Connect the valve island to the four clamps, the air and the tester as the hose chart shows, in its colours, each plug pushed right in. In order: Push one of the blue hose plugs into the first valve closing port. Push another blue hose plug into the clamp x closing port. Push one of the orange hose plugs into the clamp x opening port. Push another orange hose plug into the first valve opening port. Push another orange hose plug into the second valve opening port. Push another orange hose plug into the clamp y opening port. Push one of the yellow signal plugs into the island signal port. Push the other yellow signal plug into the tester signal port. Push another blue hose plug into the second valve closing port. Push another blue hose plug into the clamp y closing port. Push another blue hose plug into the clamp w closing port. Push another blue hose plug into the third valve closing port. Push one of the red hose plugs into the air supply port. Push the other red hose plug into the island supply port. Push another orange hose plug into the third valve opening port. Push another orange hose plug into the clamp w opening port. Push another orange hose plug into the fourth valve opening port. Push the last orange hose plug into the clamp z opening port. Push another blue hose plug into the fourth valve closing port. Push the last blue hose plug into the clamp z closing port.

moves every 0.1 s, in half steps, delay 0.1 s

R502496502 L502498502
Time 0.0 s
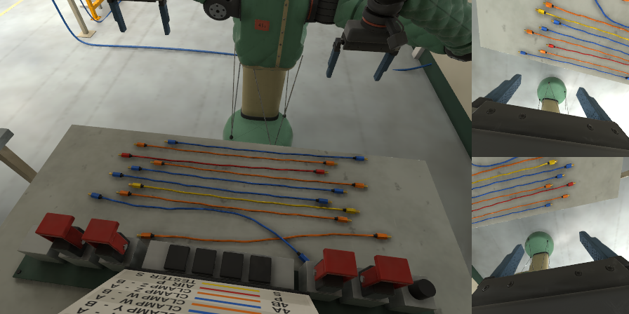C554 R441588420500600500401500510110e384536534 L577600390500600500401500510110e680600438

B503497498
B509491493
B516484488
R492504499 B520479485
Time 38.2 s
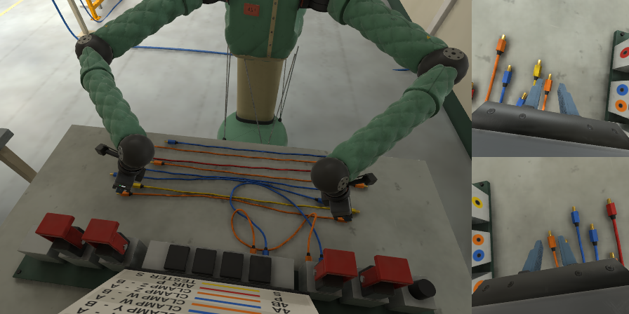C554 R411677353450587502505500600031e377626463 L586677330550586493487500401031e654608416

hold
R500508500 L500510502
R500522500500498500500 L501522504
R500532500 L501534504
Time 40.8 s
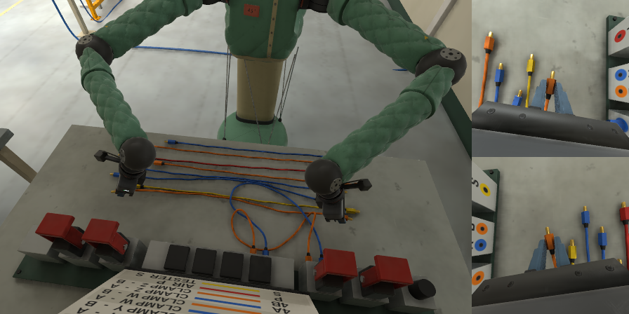C554 R412677348450587495490500599017e378626462 L581678326548586486472500404017e651608415

R507444468500466500500 L453442473500534500500
R507448468498466500500 L451446474498536500500
R506456470498468500500 L450456476498536500500
R508468472500466500500 L442468480500536500500
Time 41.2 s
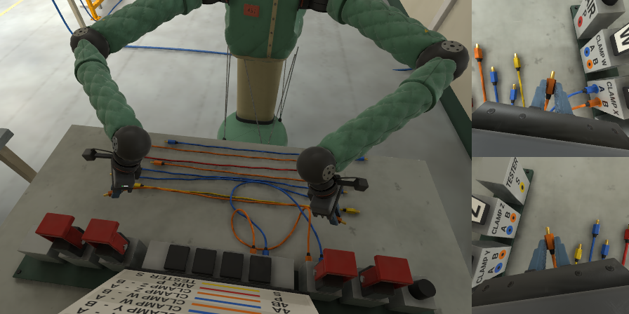C554 R413667341452586484468500595017e377619462 L572668321544587476451500413017e647601413

R511480473500466500500 L439480482500536500500
R513490473500466500500 L435490483498536502500
R513494475500468498500 L431494484498536502500
R513496475498466498500 L432496486500536500500
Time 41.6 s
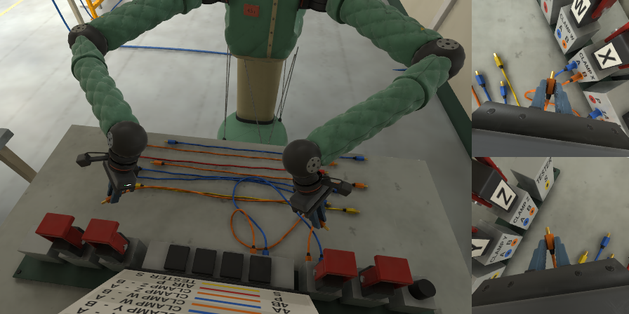C554 R415663334459587472442499582017e377616461 L557663316534587463427500432017e642599411

R513496477498466500500 L432496486500534500500
R514498479500468500500 L432498488500534500500
R515498476500468500500 L430498488500536500500
R515502476500466500500 L426502487498536502500
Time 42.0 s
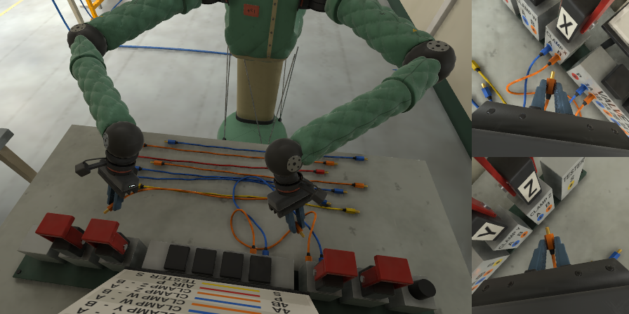C554 R418663328468587462424500565017e376616462 L541663312524587456411501454017e634599408

R518506478500466500500 L422508490498536502500
R519512482500466500500 L417516493500536500500
R519516484498466500500 L413518496500536500500
R519520484498466498500 L412520498500534502500
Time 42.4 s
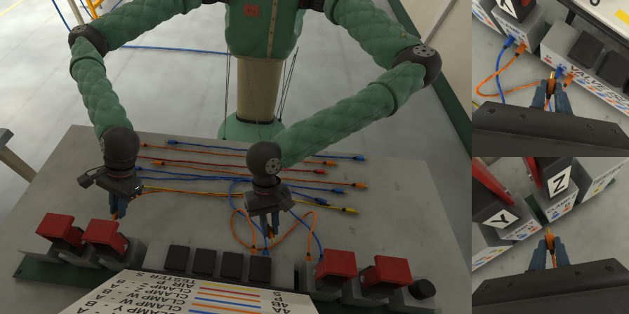C554 R421666323478587455410499543017e376617462 L523666310510587451402501480017e625601406

R521520485500466498500 L410522499498534502500
R519520486500472500500 L422524498498532500500
R518524488500476500500 L433526500500528500500
R514526491500482500500 L453528500500520502500
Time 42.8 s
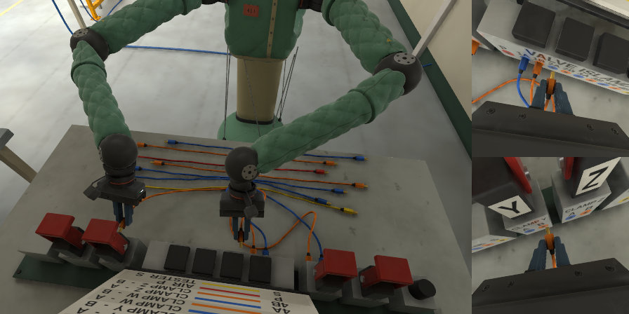C554 R425672319490587451402500521017e377620462 L504672309498587450400501505017e614604403

R509526496500488500500 L471528500500512502500
R504524499 L490524500
R502522502 L498522502
R502514502 L502514502
